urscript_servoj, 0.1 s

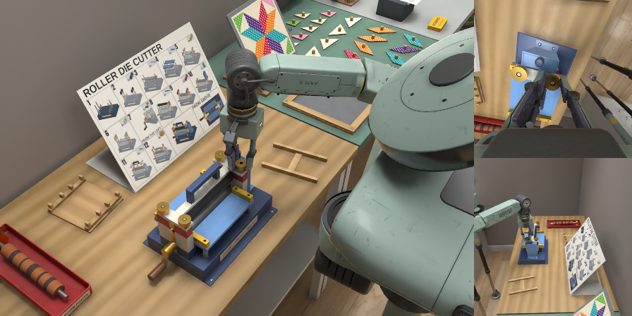R joints 88 111 -67 122 -59 97 -65, 560 -121 182, -1 0 -100, -97 -26 1, 25. Torso joints 602. Base. Camera 59 607 1022, 42 -60 -68, -81 -58 1
servoj([1.5295, 1.9439, -1.1622, 2.1217, -1.0314, 1.6988, -1.1307])
rq_move(201)
set_torso([0.602])
set_base([0.000, 0.000, 0.0000])

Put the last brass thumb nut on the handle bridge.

servoj([1.5340, 1.9543, -1.1666, 2.1261, -1.0331, 1.6866, -0.6131])
rq_move(210)
set_torso([0.603])
set_base([0.000, 0.000, -0.0001])
